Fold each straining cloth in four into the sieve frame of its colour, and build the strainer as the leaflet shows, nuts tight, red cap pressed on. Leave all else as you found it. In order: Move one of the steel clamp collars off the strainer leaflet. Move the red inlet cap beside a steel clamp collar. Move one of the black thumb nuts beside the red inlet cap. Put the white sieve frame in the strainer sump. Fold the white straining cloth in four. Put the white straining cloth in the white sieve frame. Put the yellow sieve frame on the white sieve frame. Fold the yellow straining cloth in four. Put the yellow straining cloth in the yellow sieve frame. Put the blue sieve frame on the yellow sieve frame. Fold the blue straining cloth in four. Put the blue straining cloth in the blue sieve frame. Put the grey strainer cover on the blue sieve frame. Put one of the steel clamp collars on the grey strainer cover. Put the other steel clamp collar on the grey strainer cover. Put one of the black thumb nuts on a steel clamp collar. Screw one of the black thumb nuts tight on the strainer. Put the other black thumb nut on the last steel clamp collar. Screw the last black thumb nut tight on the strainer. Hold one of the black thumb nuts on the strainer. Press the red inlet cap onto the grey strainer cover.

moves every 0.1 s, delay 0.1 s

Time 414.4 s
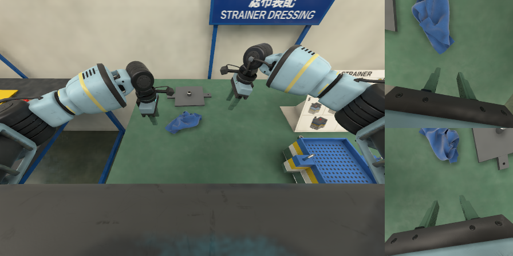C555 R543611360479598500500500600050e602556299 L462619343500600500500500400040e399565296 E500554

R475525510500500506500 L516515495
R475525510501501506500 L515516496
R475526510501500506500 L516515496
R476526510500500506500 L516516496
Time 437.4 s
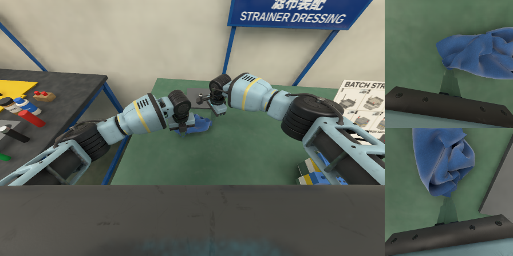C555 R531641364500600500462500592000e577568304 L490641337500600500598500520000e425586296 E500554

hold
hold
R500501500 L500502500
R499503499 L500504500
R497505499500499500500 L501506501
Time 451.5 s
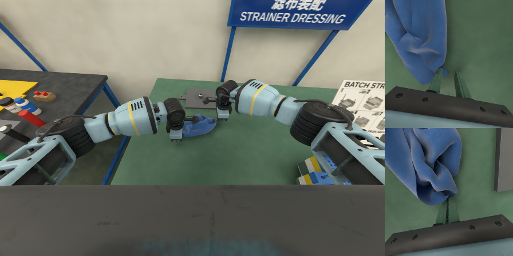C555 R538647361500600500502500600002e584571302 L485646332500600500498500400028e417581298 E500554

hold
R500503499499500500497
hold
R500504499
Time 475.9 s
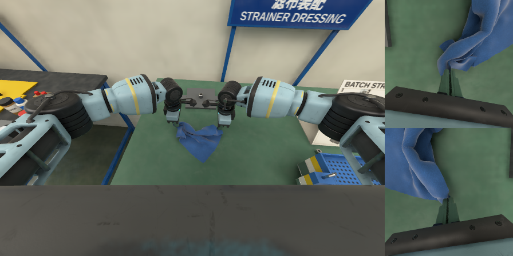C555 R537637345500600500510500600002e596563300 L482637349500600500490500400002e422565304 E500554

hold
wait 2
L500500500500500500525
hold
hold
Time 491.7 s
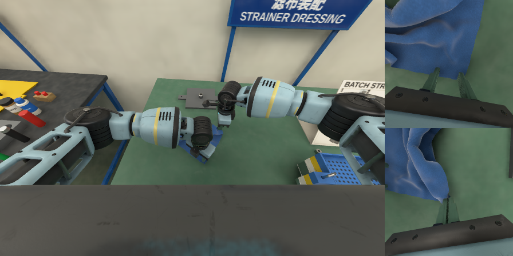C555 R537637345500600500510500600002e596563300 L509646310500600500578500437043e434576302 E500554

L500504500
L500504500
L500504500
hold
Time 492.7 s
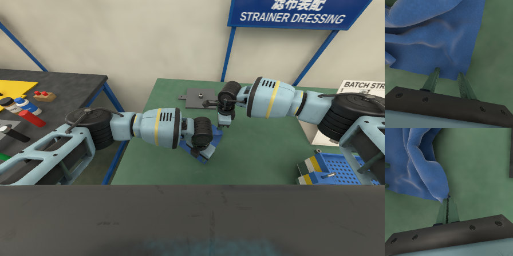C555 R537637345501600500510500600002e596563300 L509647310500600500578500437043e434576302 E500554

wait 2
L500503500500500500493
hold
L499504500
L499504500500500500493
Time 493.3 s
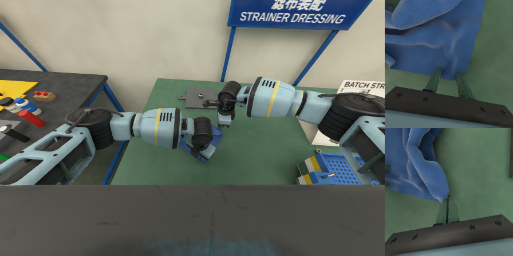C555 R537637345500600500510500600002e596563300 L509647310500600500578500437037e434576302 E500554

hold
L499503500499500500493
hold
L500504500500500500493
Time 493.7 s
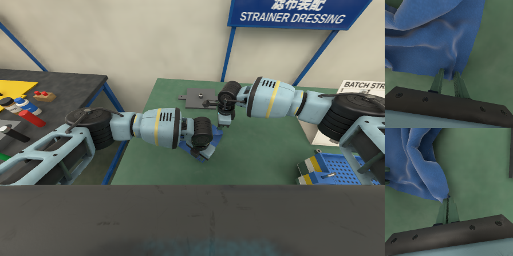C555 R537637345500600500510500600002e596563300 L509647310500600500577500437023e434576302 E500554

hold
L500503499500500500494
hold
L499504499500500500496
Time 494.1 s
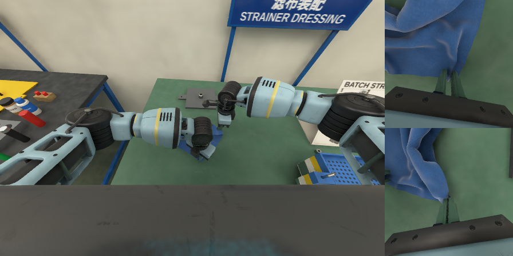C555 R537637345500600500510500600002e596563300 L509647310500600500577500437011e434576302 E500554

hold
L499503500500500500497
hold
L499504500
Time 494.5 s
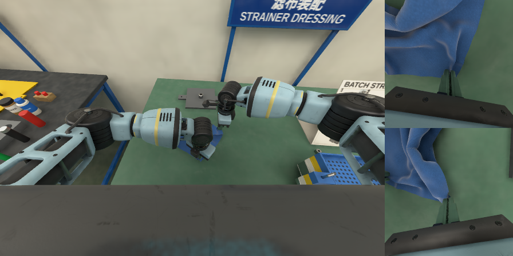C555 R537637345500600500510500600002e596563300 L510647310500600500577500436002e434576302 E500554

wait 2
L499504500499499500504
hold
L499503500500500500500
hold
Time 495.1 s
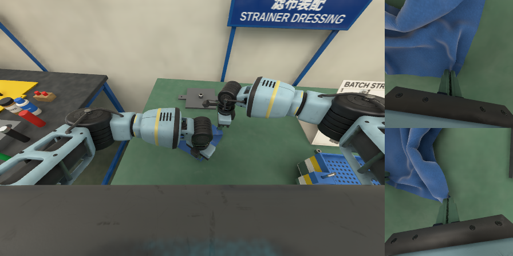C555 R537637345500600500510500600002e596563300 L510647310500600500578500437002e434576302 E500554

L499504500
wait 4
L499503500
hold
hold
L499504500
hold
hold
R500496500 L498498500500501500500
R500491500 L498491501500503500500
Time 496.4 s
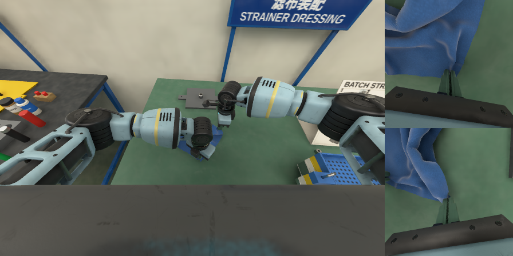C555 R537637345501600500510500600002e596563300 L509647310500600500577500437002e434576302 E500554

R501484499 L499481502500505500500
R501480498 L499473503500507501500
R501476498499500501500e505485500 L497468503500509501500
R501473498 L496464505500510500500
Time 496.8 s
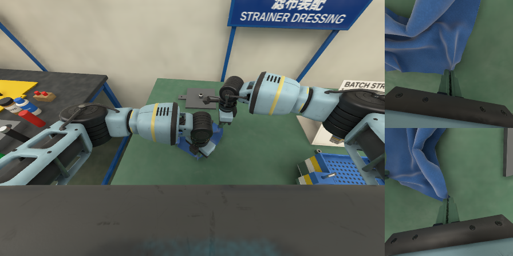C555 R537631344500600500510499600002e598560300 L509639311500600500573500431002e433572304 E500554

R501471498500500500500 L494464507500511500500
R500471498501500500500 L491465509501512501500
R500471498502500500500 L488467511502512501500
R499471498502500500500 L486468514502513501500e487476503
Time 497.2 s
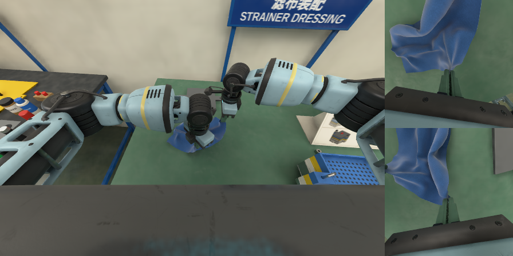C555 R537618344500600501509499600002e600553300 L506624314500600501560501420002e430563306 E500554

R499471498502500500500 L484469516502513501500
R499472498502500499500 L483470517503513500500
R498471499503500499500 L483470518503513500500
R498471498503500499500 L483470518503513501500
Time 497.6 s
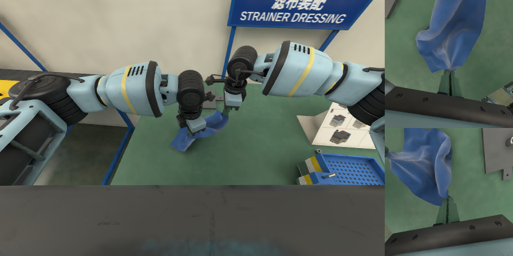C555 R537604342500600505509495599002e602545299 L498608321500600505541505409002e421552306 E500554

R499471498503500500500 L484470518502513501500
R499471498502500500500 L484470517502513501500
R498471498502500500500e500482498 L485469518503513501500
R498472498502500500500 L487468518503512501500
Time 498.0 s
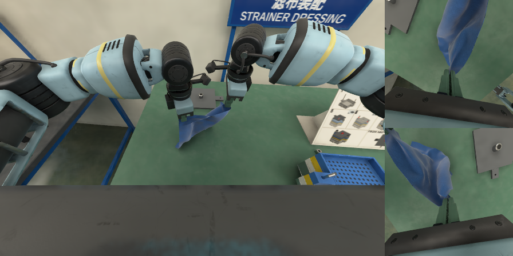C555 R536592342500600509509491599002e603540299 L492596328500600508525508403002e417546305 E500554

R498471498502500500500 L489467518502511501500
R499472498 L490468518502511501500
R498471498501500499500 L491467518503510501500e498480498
R498472498502500499500 L491468517502510501500
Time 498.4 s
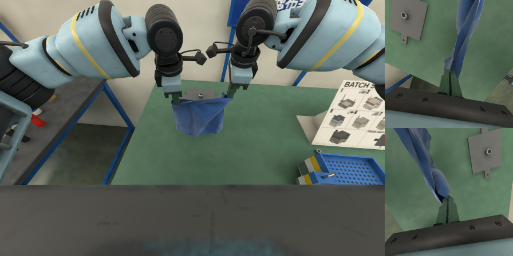C555 R535578341501599512509488599002e602532298 L487581337501599512505512401002e415537304 E500554

R498475497502500500500 L492472515502509501500
R499479498 L495477512502507501500
R500486499 L497484509502505501500
R500492500501500500500 L498490506501503501500
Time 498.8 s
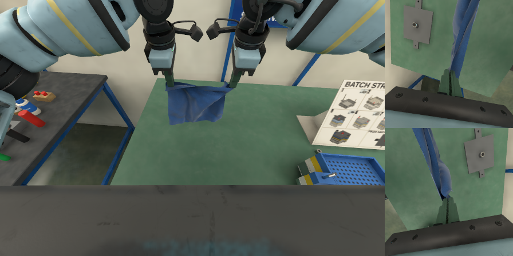C555 R535569340501599514509486599002e601528297 L484570343501599514494515401002e415532303 E500554

R500496500 L498495503
hold
L500500500
hold
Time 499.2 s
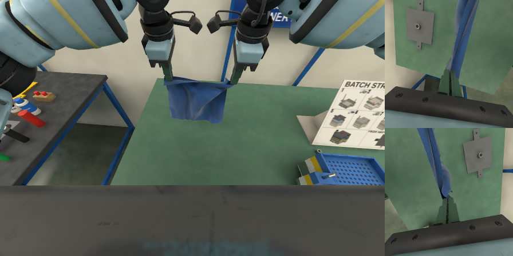C555 R535566340501599515509485598002e601527297 L483567344501599515491515402002e415531303 E500554

hold
hold
R500501500
hold
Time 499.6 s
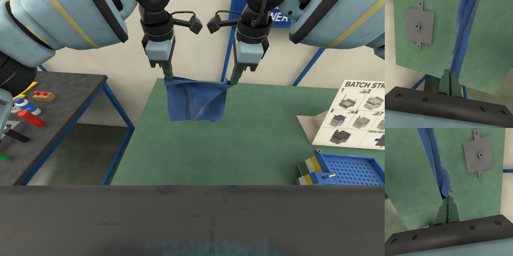C555 R535566340501599515509485598002e601527297 L483567344501599515491515402002e415531303 E500554

R500501500
hold
hold
hold
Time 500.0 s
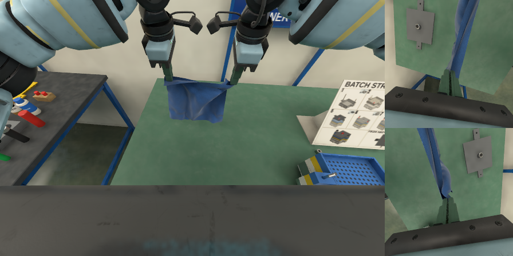C555 R535566340501599515509485598002e601527297 L483567344501599515491515402002e415531303 E500554

hold
hold
hold
hold
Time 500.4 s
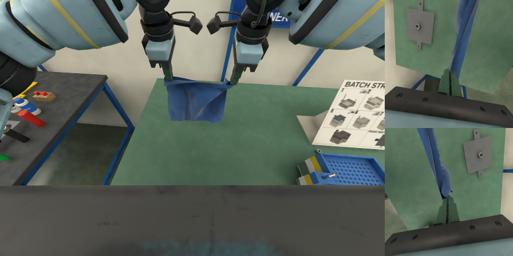C555 R535566340501599515509485598002e601527297 L483567344501599515491515402002e415531303 E500554

hold
hold
hold
hold
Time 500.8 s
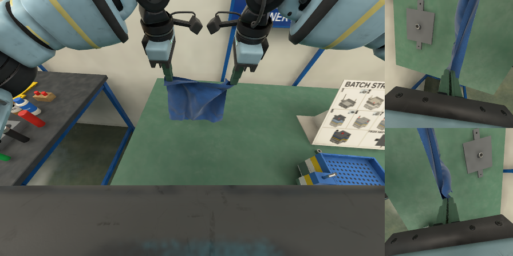C555 R535566340501599515509485598002e601527297 L483567344501599515491515402002e415531303 E500554

hold
hold
hold
hold
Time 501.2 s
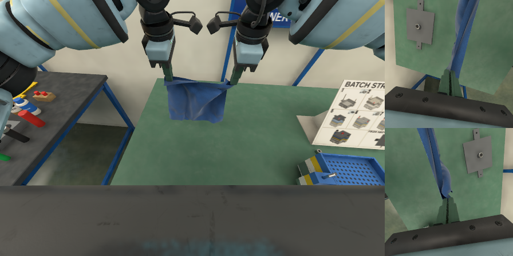C555 R535566340501599515509485598002e601527297 L483567344501599515491515402002e415531303 E500554

hold
hold
hold
R500502503 L500502503
R501504507 L500504507
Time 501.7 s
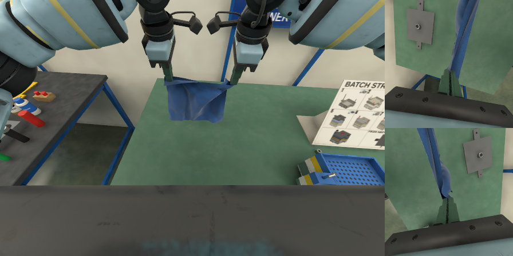C555 R535567340501599515509485598002e601528297 L483567345501599515491515402002e416531303 E500554

R501506511501500500500 L501506511501500500500
R501507515502500500500 L502507514502500500500
R501509518502500499500 L502509517502501500500
R501510520502500499500 L502511520502500500500
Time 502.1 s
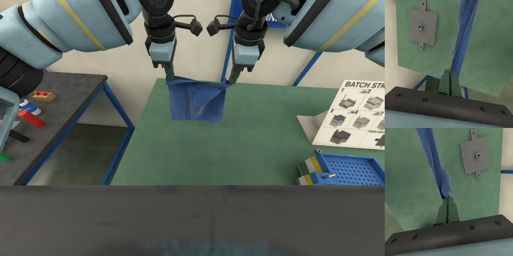C555 R535570346501599516509483598002e599529298 L484570351501599517491517402002e418533304 E500554

R501511521503500500500 L502512521503500500500
R502511520 L502511521503500500500
R502511520502500500500 L503510520502500499500
R502510520503500500500 L502510520502500499500e509502502
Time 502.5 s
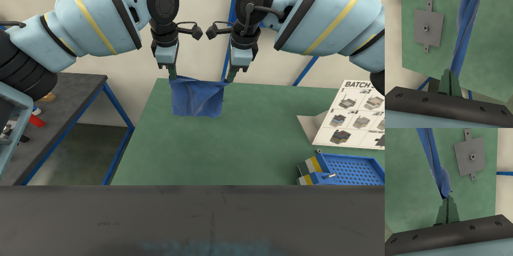C555 R536575355501598519509481598002e597532300 L485575360502598520491520402002e422536305 E500554

R501509518 L502509518502500500500
R501507514502500500500 L502507514502500500500
R501506510 L501506509502500500500
R500503506501500500500 L500503506
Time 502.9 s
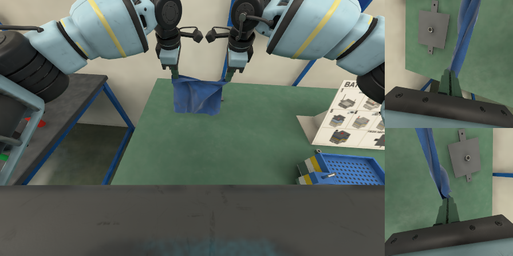C555 R536578361502598522509478597002e595534301 L486579366502597522491522403002e425537306 E500554

R500501503
hold
hold
L500500500
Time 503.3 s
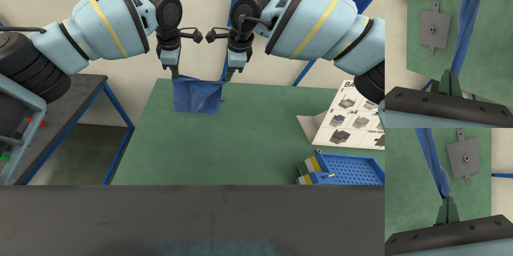C555 R536579363502597522509478597002e594534302 L486579367502597523491523403002e425537306 E500554

hold
hold
hold
R500503498 L500504499
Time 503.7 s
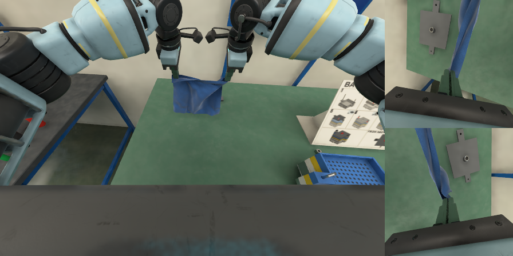C555 R536579363502597522509478597002e594534302 L486579367502597523491523403002e425537306 E500554

R500508497 L500508498
R500513495 L500512496
R499515493 L500515493
R498516488 L499516488
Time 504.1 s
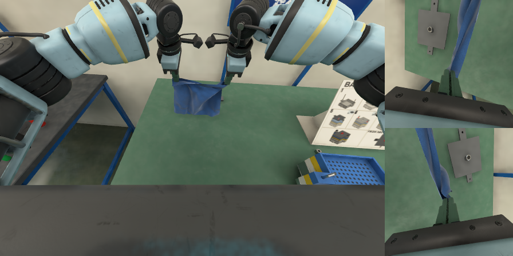C555 R536583361502597522509478597002e595536301 L486583366502597523491523403002e424539306 E500554

R498516484e509503497 L498516484
R499514481 L498514481
R498512479 L498513479
R498512479 L498511479e487502496
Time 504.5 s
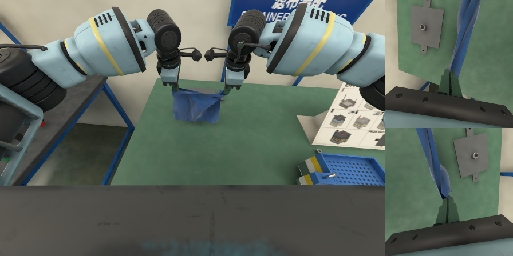C555 R535589352502597523509477597002e600538300 L485590357502597523491524403002e418543305 E500554

R498514479 L498513479
R498514479 L498514480
R499516480 L498516480
R498515481 L498515481
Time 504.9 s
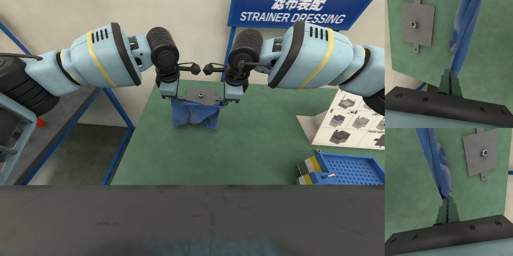C555 R535596343502597523509477597002e603541298 L484597348502597523491523403002e413546304 E500554

R498516481 L499516481
R498517481 L499516481499500500500
R499517481499500500500 L498517482
R498516481 L498517482
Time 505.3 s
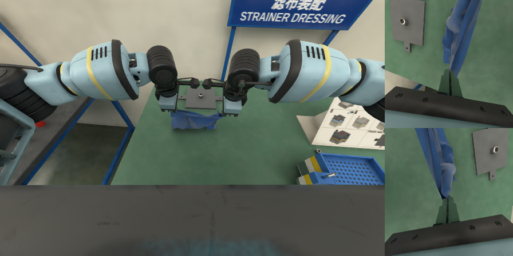C555 R534603335502598522509478597002e605544297 L483604340502597522491523403002e409550302 E500554

R498516481 L498517481
R498516482 L498516481499500500500
R499517482 L498516482e495505498
R499518482499500500500 L499517482
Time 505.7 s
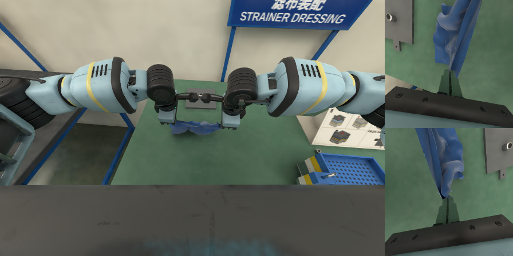C555 R533609328502598522509478597002e606547297 L483610333502598522491522403002e407553301 E500554

R498517482 L499517482
R498516482 L498517482
R498518481 L498517482499500500500
R499518482 L499518482
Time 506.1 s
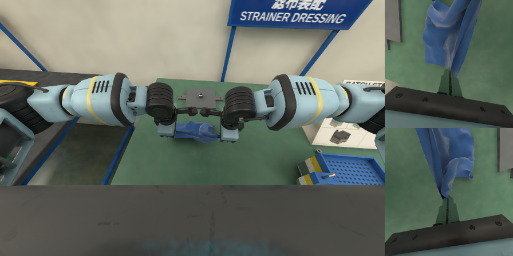C555 R532617320502598521509479597002e607551296 L482617325502598522491522403002e405556300 E500554

R498518483e499508500 L499518482
R498518483499500500500 L498518483
R498518483 L498518484
R499518483 L498519483
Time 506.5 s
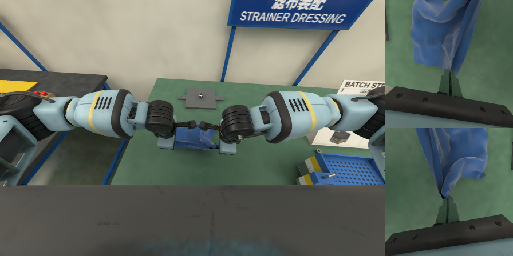C555 R531626311502598520509480597002e606557296 L481626316502598521491521403002e404562299 E500554

R499518483 L499518483
R498519483 L499519483
R498519483 L499519483
R499518484 L498519483
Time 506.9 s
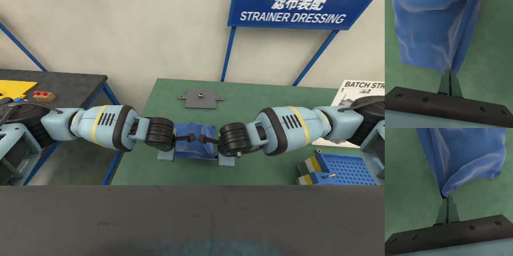C555 R531634304502598520509480597002e605563296 L481634308502598521491521403002e403568297 E500554

R499518484 L498518484499500500500e500509497
R499516486 L499515486
R499513488 L499512489
R499509492 L499509492
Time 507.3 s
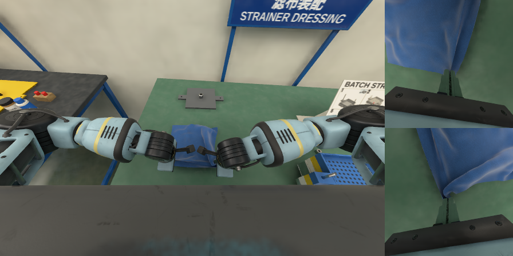C555 R530640298502598520509480597002e604567295 L480640303502598520491520402002e403571296 E500554

R499505495 L499506495
R500503497 L500503498
L500501499
hold
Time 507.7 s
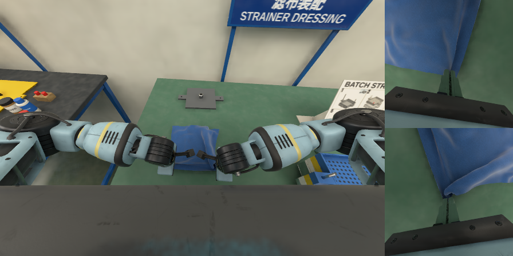C555 R530642296502598520509480598002e603570295 L480643301502598520491520402002e403573295 E500554

hold
R500500500500500500516
hold
hold
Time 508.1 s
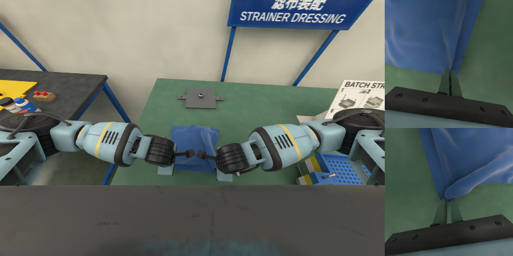C555 R530642296502598520509480598018e603570295 L480643301502598520491520402002e403573295 E500554

hold
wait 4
R502498499
R505496497
R509494496499500501500
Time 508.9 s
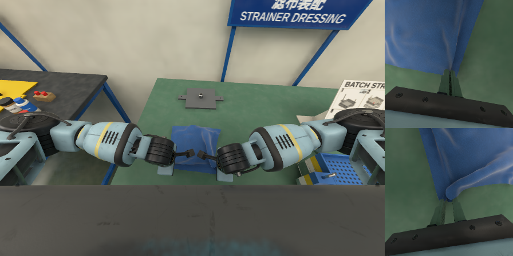C555 R531642296502598520509480598018e604569295 L480643301502598520491520402002e403573295 E500554

R511492496498500502500e516490493
R512490498496500506500e524487488
R512490502495499510500
R512490505493499513500
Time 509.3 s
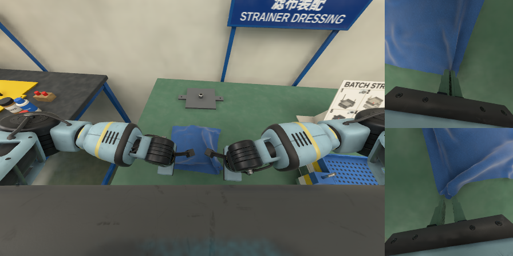C555 R536638295493599515510486598018e615565289 L480643301502598520491520402002e403573295 E500554

R511488506492498514500
R509490506493499513500
R507492505495499510500
R504494503496499507500
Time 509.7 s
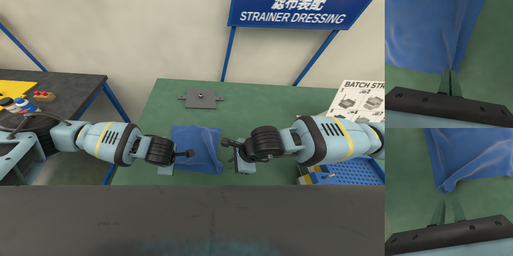C555 R540633297475597505510497599018e627560279 L480643301502598520491520402002e403573295 E500554

R503496503497500505500
hold
hold
hold
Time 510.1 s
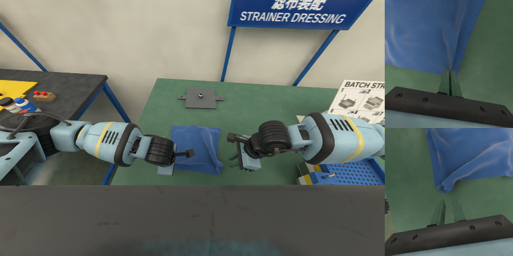C555 R541632298470595502510500600018e629560276 L480643301502598520491520402002e403573295 E500554

R498501500500500498493
R497502500500500495500
R495503501499500491500
R492504502499500489496
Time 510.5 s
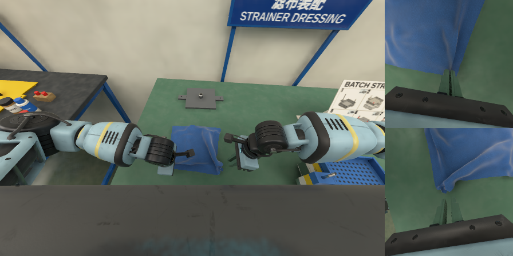C555 R540633298475597502510500600011e627560279 L480643301502598520491520402002e403573295 E500554

R491505503499499487500
R491507503499499486497e466498529
R491509502499500488500
R492512501500500491500
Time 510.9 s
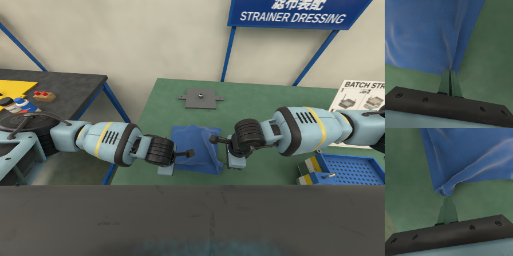C555 R536636299496600500509500600000e612560292 L480643301502598520491520402002e404573295 E500554

R495515501500500495500
R497517501
R498516500
R499513499
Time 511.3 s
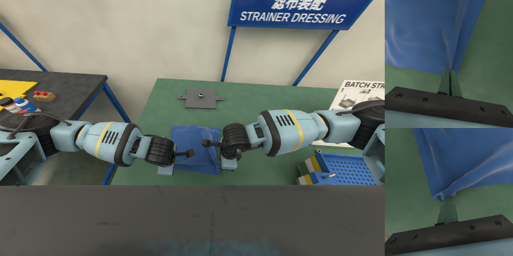C555 R534643299501600500509500600000e607564294 L480643301502598520491520402002e403573295 E500554

R500509500
R500505500
R500502500
R500501500
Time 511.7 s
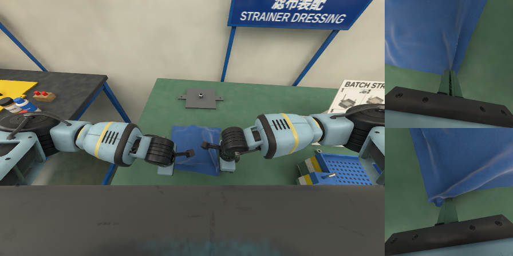C555 R534645299500600500509500600000e606566294 L480643301502598520491520402002e403573295 E500554

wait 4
R500501500
R500502500
hold
R500501500
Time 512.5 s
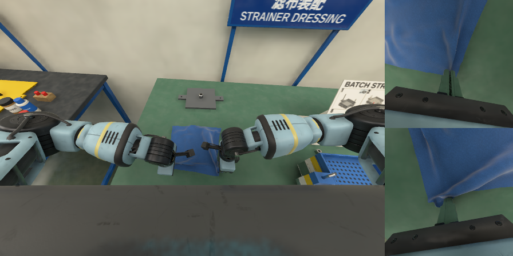C555 R534646299500600500509500600000e606566294 L480643301502598520491520402002e403573295 E500554

R500501500
hold
R500501500
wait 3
R501501499
R504501497
R506501496
